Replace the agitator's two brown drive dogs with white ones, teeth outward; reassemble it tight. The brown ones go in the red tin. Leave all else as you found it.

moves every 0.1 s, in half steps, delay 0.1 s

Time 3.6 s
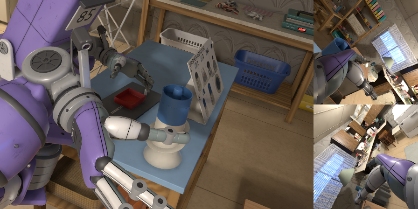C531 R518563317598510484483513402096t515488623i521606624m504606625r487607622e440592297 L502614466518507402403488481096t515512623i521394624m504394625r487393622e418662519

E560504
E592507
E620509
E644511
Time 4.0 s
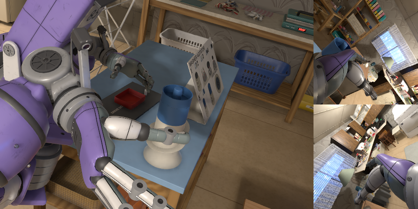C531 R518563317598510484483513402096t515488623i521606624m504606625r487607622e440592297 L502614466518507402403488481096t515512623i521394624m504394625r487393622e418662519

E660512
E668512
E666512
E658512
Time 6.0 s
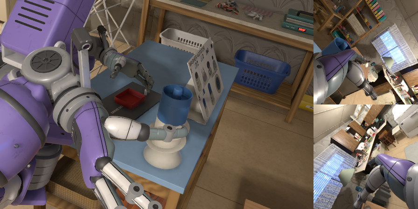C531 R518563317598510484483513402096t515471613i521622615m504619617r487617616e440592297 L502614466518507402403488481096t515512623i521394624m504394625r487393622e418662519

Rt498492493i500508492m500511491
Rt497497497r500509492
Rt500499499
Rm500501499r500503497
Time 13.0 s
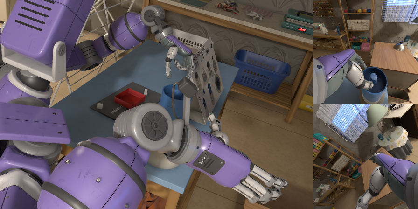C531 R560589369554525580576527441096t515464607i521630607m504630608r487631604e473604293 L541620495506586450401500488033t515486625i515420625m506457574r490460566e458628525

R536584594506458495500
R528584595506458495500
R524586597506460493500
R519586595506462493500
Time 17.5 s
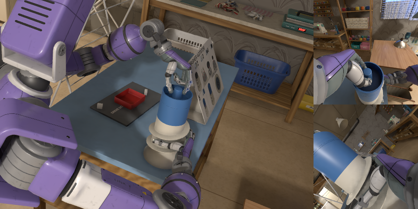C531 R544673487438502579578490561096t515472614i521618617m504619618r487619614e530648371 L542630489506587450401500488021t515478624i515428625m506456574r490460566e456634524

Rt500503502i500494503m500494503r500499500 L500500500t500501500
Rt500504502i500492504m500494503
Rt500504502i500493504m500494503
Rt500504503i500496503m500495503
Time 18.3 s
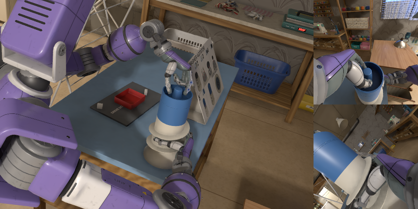C531 R544673487438502579578490561096t515482620i521605624m504605625r487619614e530648371 L542630489506587450401500488024t515480624i515426625m506456574r490460566e456634524

Rm500494500
Rt501500500m500495500
Rt501504501i500497501m500500501
Rt500517505i500492503m500498501
Rt500528506i500486504m500494501r500498501
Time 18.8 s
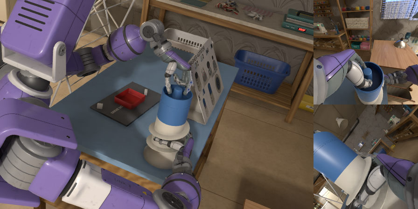C531 R544673487438502579578490561096t515482621i521607624m504602626r487619614e530648372 L542630489506587450401500488024t515480624i515426625m506456574r490460566e456634524

Rt500535506i500483504m500491500r500497501
Rr500496502
Rm500490500
hold
Rr500495502 Lt500495500i500504500
L500500500500502500500
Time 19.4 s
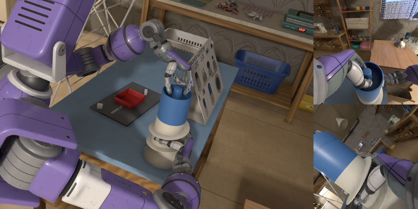C531 R544673487438502579578490562096t515485622i521604625m504602626r487619615e530648371 L542630489506587450401500488024t515480624i515426625m506456574r490460566e456634524

Lt500495500i500504500
Lt500496500i500504500
Lt500496500i500504500
Rt499532505 L501500502500502500500t500499500i500504500
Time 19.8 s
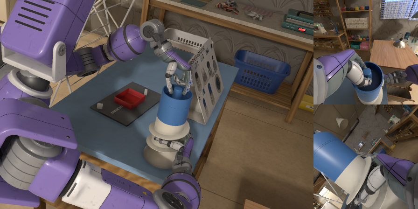C531 R544673487438502579578490562096t515485622i521604625m504602625r487618615e530648371 L542630489506587450401500489016t515474624i515431625m506456574r490460566e457634524

Li500499500
Lt501482495i502516495m500500498r500500499
Lt504465486i506532487m500500497r500500497
Lt506454476i508543477m500500497
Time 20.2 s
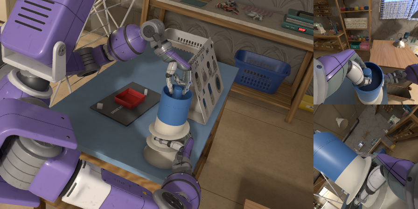C531 R544673487438502579578490561096t515485622i521604625m504602625r487619615e530648371 L542630489505587450401500490012t515472624i515434625m506456573r490460565e457634524

Lm500500497r500500497
Lt506455476i509542477m500500497r500500497
L500500500m500500497
Li508543476m500500497r500500497
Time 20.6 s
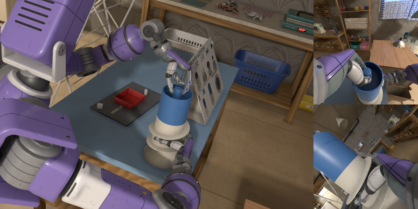C531 R544673487438502579578490561096t515486622i521604624m504602625r487619614e530648371 L541630489505587450401500490011t515471624i515433625m506456569r490460561e457634524

Rt498531505i500486504r501494502
L500496500t506457477m500500497r500499497
L500486500
L502476499m500500497r500499498
L500470500
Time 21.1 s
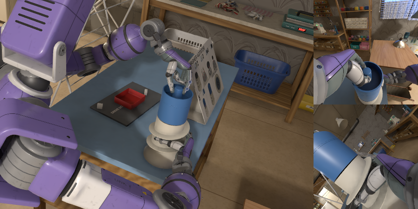C531 R544673487439502579578490561096t515485622i521605624m504602625r487618614e530648371 L542628489505587450401500490011t515470624i516433625m506456565r490459557e457633524

L500460500m500499498r500499499
L500438500
L501418502
L500408504500498500500r500499499
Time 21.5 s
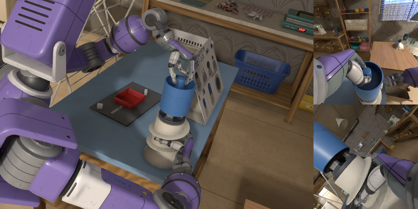C531 R544673487439501579578490561096t515485622i521605624m504602625r488618614e530648371 L542616489505587450401500490011t515470624i516433625m506455563r490458557e462626523

L511420528500488500500
L530446568499476498500
L544488597499468498500
L547524608502466499500
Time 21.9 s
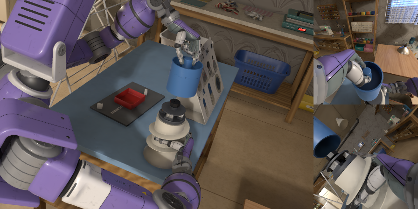C531 R544673487439501579578490561096t515485622i521605624m504602625r488618614e530648372 L546604498511586451402500479011t515470624i516433625m506455563r490457556e465618522

L541558605502468499500
L534582590502472499500
L525602575502474499500
L515616559502476499500e465556515
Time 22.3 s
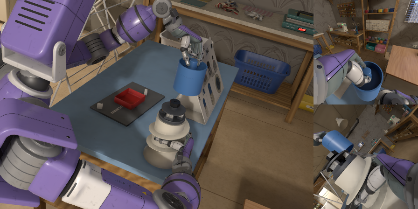C531 R544673487439502579578490561096t515485622i521605624m504602625r488618614e530648371 L554620520522587455410500457011t515470624i516433625m506455563r490457556e462623524

L509620547500478500500
L505624538500478500500
L503628530500478500500
L501630526500478500500
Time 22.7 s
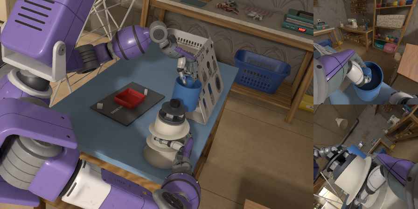C531 R544673487439502579578490561096t515485622i521605624m504602625r488618614e530648371 L556645528528587459418500443011t514470624i516433625m506455563r490457556e454636525

Rt498531505i500486504m501490501r500495502 L501618520500480500500
L499604512500484500500
L499586507500490500500
L499564503e487522495
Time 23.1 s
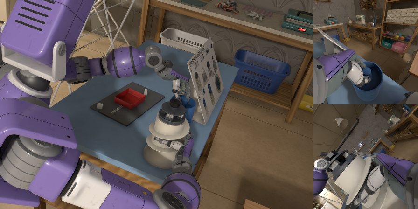C531 R544673487439502579578490561096t515485622i521606624m504601626r487618615e530648371 L556668532533587462425500434011t514470624i516433625m506455563r490457556e449646523

L498540501
L498524501
L500510500
Lt508458478i508544476
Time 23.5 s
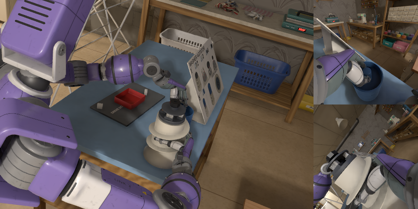C531 R544673487439502579578490561096t515485622i521606624m504601626r487618615e530648371 L556674532533586462425500434011t514470624i516433625m506455563r490457556e448647523

L500500500
hold
hold
hold
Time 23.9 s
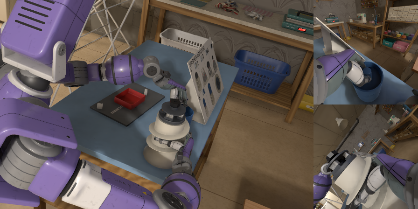C531 R544673487439502579578490561096t515485622i521606624m504601626r487618615e530648371 L556674532533587462425500434011t517470624i515433625m506455563r490457556e448647523

L499500498502500499500
L497502499
L498506501
L500506500
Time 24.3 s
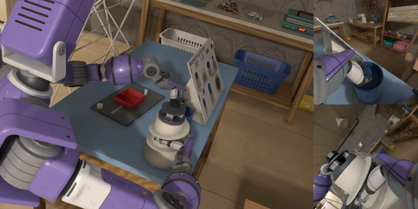C531 R544673487439502579578490561096t515485622i521606624m504601626r487618615e530648371 L556674532533587463425501434011t517470624i515433625m506455563r490457556e448648523

L500508500
L500506500
R500500500500500500500t497530505i500486504 L500500500t504458478
L500498500
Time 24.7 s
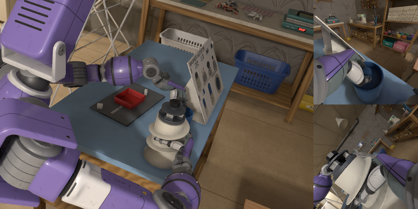C531 R544673487439502579578490561096t514485622i521606624m504601626r487618614e530648371 L556675532533587463425501434011t517470624i515433625m506455563r490457556e448648523

hold
hold
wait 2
Lt503462482i508541479
L500500500t501481494i503520494
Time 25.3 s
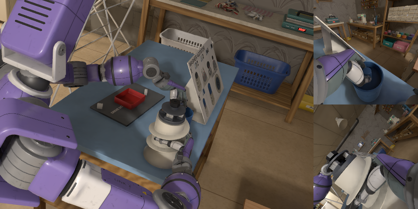C531 R544673487439502579578491561096t514485622i521605624m504601626r487618614e530648371 L556675532533587463425501434011t517470624i515433625m506455563r490457556e448648523

Lt501500500i500499500
Lt500501500
Li500498500
Rt498529505i500487503r501494503 L498498501t500501499i500498500
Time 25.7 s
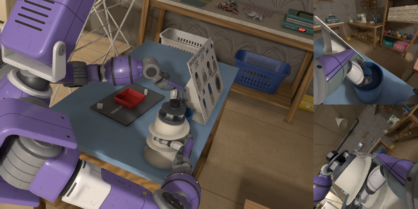C531 R544673487439502579578491561096t514485622i521605624m504601626r487618614e530648371 L556675532533587463425501434015t516473624i515431625m506455563r490457556e448648523

L493484508t500503499i500497500
L486468513t499513500i500490500m500501505r500502504
Rm500489501r500492503 L485462516t499515500i500487500m500502507r500501505
L489468514i500491500m500502508r500501506
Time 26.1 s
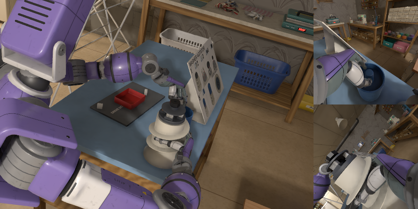C531 R544673487439502579579491561096t514485622i521604625m504602626r488618615e530648371 L554670534533587463425501434029t515483624i515421625m506457567r490458559e446646524

L494480510t500505500i501497500m500500506r500501506
Li500501500m500499504
Lr500501503
hold
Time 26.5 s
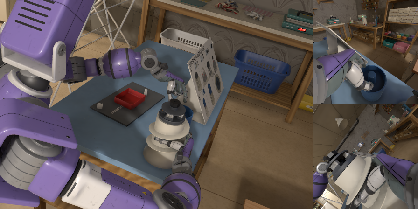C531 R544673487439502579579490561096t514485622i521604625m504602626r488618615e530648371 L553667535533587463425501434036t515488624i515418625m506456573r490459565e446645525

Lm500500501r500500501
L502500499r500500501e494482510
Le487464519
Le486454522
Le487454519
